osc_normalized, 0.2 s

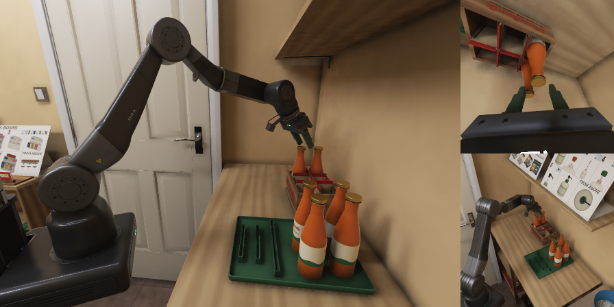R 797 41 217, 56 3 -83, -6 100 0, 48. Base. Camera 281 -590 414, 31 90 -29, 94 -33 -1

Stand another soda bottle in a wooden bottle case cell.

[-0.056, -0.156, 0.095, -0.001, -0.002, -0.071, 0.13, 0.000, 0.000, 0.000]
